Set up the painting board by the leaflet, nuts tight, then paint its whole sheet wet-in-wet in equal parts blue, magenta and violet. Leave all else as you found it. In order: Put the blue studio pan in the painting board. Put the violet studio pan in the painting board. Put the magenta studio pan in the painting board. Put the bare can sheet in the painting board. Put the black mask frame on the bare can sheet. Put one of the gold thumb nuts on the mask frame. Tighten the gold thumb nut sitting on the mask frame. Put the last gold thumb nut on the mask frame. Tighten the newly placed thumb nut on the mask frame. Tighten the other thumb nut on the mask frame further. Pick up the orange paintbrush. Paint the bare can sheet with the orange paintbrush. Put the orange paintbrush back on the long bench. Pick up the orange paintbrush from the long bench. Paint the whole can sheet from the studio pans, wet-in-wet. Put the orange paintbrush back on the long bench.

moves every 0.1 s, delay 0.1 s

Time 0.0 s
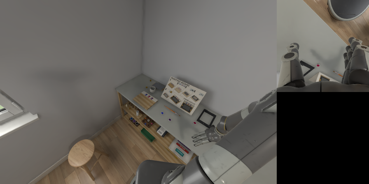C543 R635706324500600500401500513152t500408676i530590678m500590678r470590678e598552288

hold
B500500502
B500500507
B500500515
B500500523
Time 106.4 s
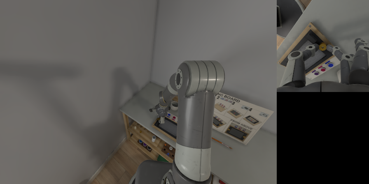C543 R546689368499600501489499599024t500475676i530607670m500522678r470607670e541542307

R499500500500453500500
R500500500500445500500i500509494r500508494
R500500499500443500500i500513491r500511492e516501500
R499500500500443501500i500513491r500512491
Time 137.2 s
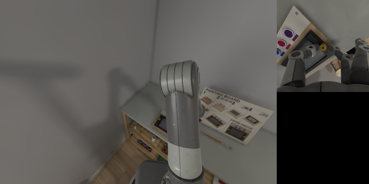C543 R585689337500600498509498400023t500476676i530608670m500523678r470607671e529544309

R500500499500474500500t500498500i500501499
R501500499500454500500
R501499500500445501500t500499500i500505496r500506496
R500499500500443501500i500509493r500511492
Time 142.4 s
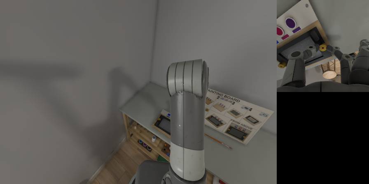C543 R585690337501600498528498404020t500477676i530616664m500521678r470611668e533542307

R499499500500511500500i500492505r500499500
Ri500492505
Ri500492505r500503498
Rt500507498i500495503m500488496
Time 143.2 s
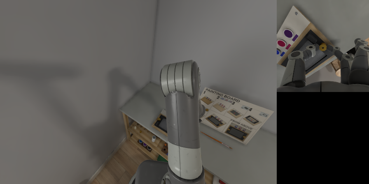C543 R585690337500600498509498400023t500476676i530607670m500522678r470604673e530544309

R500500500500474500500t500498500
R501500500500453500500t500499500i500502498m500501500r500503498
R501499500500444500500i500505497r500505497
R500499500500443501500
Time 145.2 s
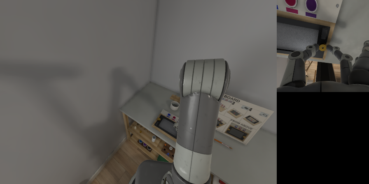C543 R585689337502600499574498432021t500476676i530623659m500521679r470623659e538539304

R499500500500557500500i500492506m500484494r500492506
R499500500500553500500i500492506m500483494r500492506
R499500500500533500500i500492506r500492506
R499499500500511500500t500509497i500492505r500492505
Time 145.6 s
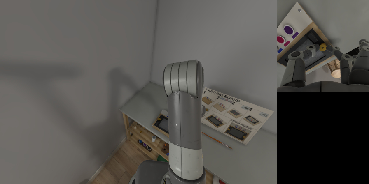C543 R585690337500600498510498401020t500477675i530613666m500520678r470613666e530543309

Ri500492505r500492505
Ri500492505r500492505
Rt500507498i500495503m500487496r500495503
Rt500502500i500501499m500496499r500501499
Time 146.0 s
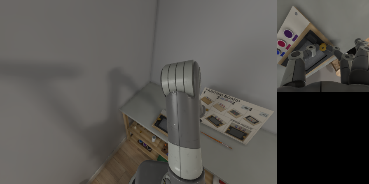C543 R585690337500600498508498400020t500477675i530605671m500520678r470605671e530543309

R499500500500498500500t500499500i500505497m500501500r500505497
Rt500498500m500502500
R500500500500493500500t500497500m500503500
R500500500500473500500
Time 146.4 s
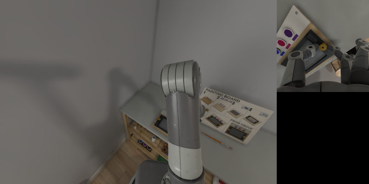C543 R585690337500600498511498401024t500475676i530608669m500523679r470608669e530543309

R500500500500453500500t500499500
R501500500500445500500i500507495r500507495
R501499500500443500500i500510493r500510493
R500499500500443500500i500510493m500500499r500510493
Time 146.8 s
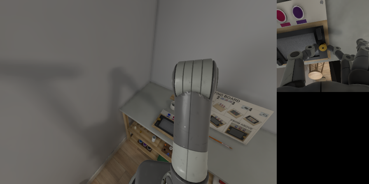C543 R585690337502600499572498431027t500474676i530612667m500524679r470612667e537540305

R500500500500443500500i500508494r500508494
R500500500500443501500i500506495r500506495
R500500500500448501500i500505496
R500499500500469500500r500503497
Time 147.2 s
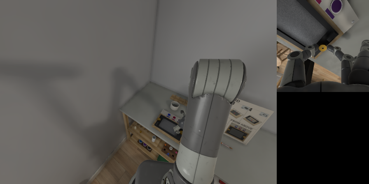C543 R585690337502600500599498512027t500474676i530622659m500524678r470622659e546537300

R500499500500490500500i500502498r500502498
hold
hold
hold
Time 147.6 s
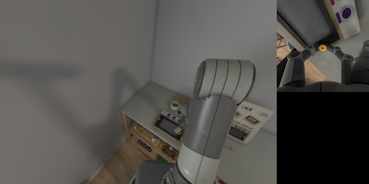C543 R585689338502600501595498530027t500474676i530624657m500524678r470624657e548536298

R500500500500500500500
R500500500500513500500t500505500m500495500
R500500500500537500500
R499500500500553500500t500502500
R500500500500557500500m500499500
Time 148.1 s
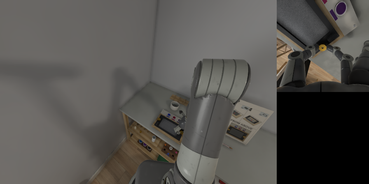C543 R585689337502600500600498504023t500475676i530625657m500522678r470624657e546537300

R500501500500557500500t500504498i500498502m500493497r500498502
R500500500500558500500t500509497i500493506m500488495r500493506
R499500500499558499500t500511496m500484494
R499500500499557499500i500492506m500485495r500492506e472513516
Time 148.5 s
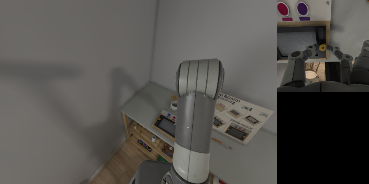C543 R585689337501600499557498418021t500476676i530621660m500521678r470621660e535541306

R499500500500544500500i500492506r500492506
R499500500500520500500t500509497i500492506r500492506
R500499500500504500500i500492505r500492505
R499499500i500492505r500492505
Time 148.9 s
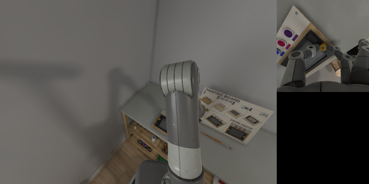C543 R585690337500600498509498400020t500477675i530613666m500521678r470613667e529544310

Ri500492505r500492505
Rt500504499i500498501m500492498r500498501
Rt500501500i500504497m500500501r500504497
R499500500500498500500t500499500m500501500
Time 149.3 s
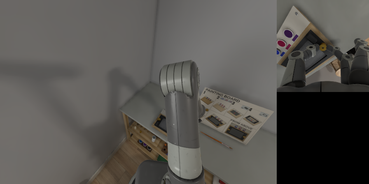C543 R585690337500600498509498400021t500477676i530604672m500521678r470604672e529544309

Rt500497500m500502500
R500500500500485500500i500502499r500502499
R500500500500462500500m500501499
R501500500500448500500
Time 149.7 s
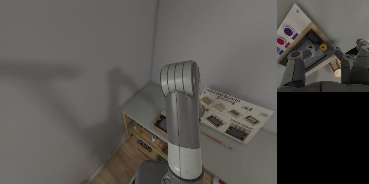C543 R585690337501600498519498402026t500475676i530610668m500524679r470609668e530543309

R501499500500444500500
R500499500500443501500
R500500500500443501500i500503499r500503498
R501500500500443500500i500508494r500508494
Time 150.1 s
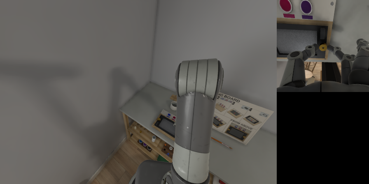C543 R585689338502600499591498459027t500474676i530610668m500524678r470610668e542538302

R500500500501443500500i500509493r500510493
R500500500500456501500i500505496r500509493
R500499500500480501500i500507494r500506495
R500499500500496500500i500508494r500504496
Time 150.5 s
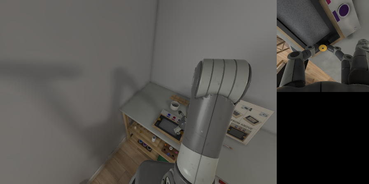C543 R585690338502600501596498530027t500474676i530616664m500524678r470620661e548537298

Ri500505496r500503497
Ri500505496r500503498
R500501500500514500500t500505500i500504496m500496500
R500501500500537500500i500502498
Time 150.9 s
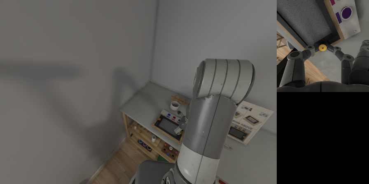C543 R585689337502600501595498530027t500474676i530622659m500524678r470624657e548536298

R500500500500553500500t500505500m500496500
R500499500500558500500t500501500m500499500
R500500500500558500500t500504498i500502498m500493498r500498501
R500500500500557500500t500508497i500498502m500488496r500495505
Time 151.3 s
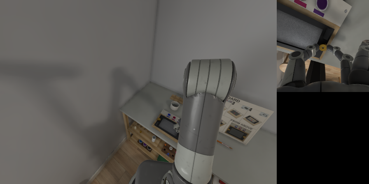C543 R585689337501600499587498450023t500476677i530622660m500522678r470625657e539539303

R500500500499557500500t500510496i500494505m500485494r500493506
R499500500499557499500i500492507r500492506
R499500500500544499500t500510497i500491507m500485495r500492506
R499499500500520500500i500493505r500492506
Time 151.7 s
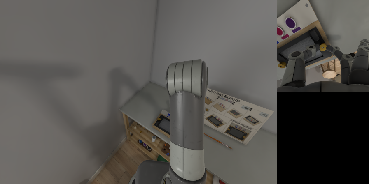C543 R585690337501600497519497402020t500477676i530615665m500521678r470616664e530544309

R500499500500504500500i500495503r500492505
Rr500492505
Ri500496502r500492505
Rt500505498i500499501m500492497r500499501
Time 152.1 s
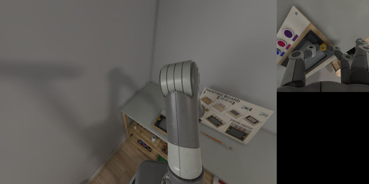C543 R585690337501600498509498400020t500477676i530608670m500521678r470608670e529544309

Rt500500499i500502499m500499500r500505497
R499500500500499500500t500498500i500502499m500501500
R499500500500498500500t500497500m500503500
R500500500500485500500
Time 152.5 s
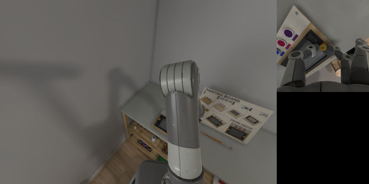C543 R585690337501600498510498401023t500476676i530609670m500522678r470609669e529544309

R500500500500463500500
R501500500500448500500i500501499
R501499500500444501500i500508494r500507495
R500499500500443501500i500509493r500508494
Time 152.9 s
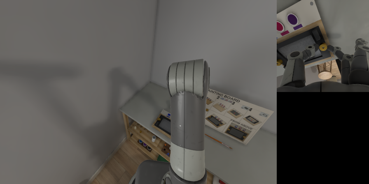C543 R585690337502600498556497417027t500474676i530609670m500525678r470610668e535541306

R500500500500443500500i500510493r500508494
R500500500500444500500i500508494r500507494
R500500500500443501500i500506495r500506495
R501500500500456501500i500504496r500505496
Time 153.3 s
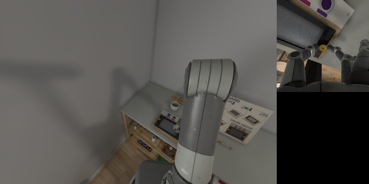C543 R585690338502600500599498490027t500474676i530620661m500525678r470619662e544538301

R500499500501480500500i500502498
Ri500505496r500501499
R500500500i500505496
hold
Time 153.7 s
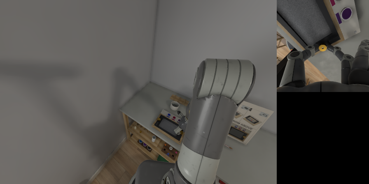C543 R585689338502600501595498531027t500474676i530623659m500525678r470624658e548536298

R500500500499514500500t500505500m500495500r500502498
R500500499499537500500
R500500500500553500500t500505500m500495500
R500500500500558500500t500501499m500498499
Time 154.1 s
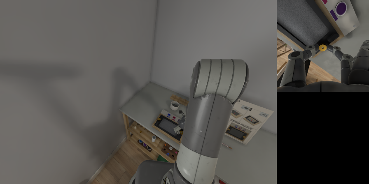C543 R585689337502600500600498504023t500476676i530623658m500522678r470621660e546537300

R500500500500557500500t500505498i500500499m500493497r500502498
R500500500500557500500t500508497i500496503m500487495r500498502
R500500499500557499500t500510496i500492506m500484494r500494505
R499500500500558499500i500493506r500492506
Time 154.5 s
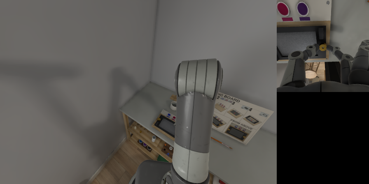C543 R585689337501600498557498418021t500477676i530618663m500521678r470619662e534541306

R499500500500544500500i500495504r500492506
R499500500500520500500i500497502r500493505
Rt500509497r500493504
R499499500500500500500
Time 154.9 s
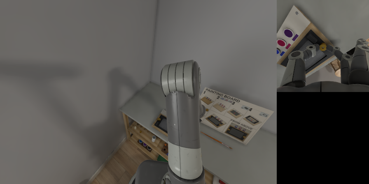C543 R585690337500600498509498400020t500477675i530611669m500521678r470611668e530544309

Ri500498501r500495503
Ri500497502r500493504
Rt500505499i500499501m500492498r500497502
R499500500500498500500t500501500i500501499m500499500r500502499
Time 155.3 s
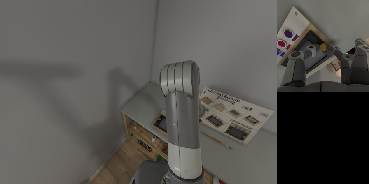C543 R585690337501600498508498400020t500477675i530607671m500521678r470603673e529544309

Rt500498500m500501500
R499500500500497500500t500498500m500502500
R499500500500484500500i500505497
R500500500500463500500i500504498
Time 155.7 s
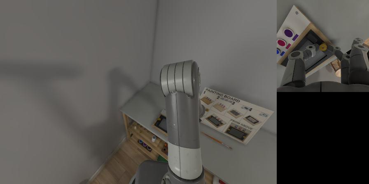C543 R585690337501600498511498401024t500476676i530603673m500523678r470606671e530544309

R501500500500448500500i500506496
R501499500500443500500i500503498
R500499500500443500500m500500499
R500500500500443501500
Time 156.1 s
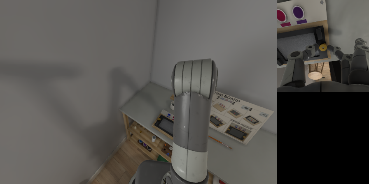C543 R585690337502600499580498440026t500475676i530609670m500524678r470606671e540539303

R500500500500443501500t500499500i500506496r500508494
R500500500500444500500
R500500500500457500500
R500499500500480500500i500505496r500505497
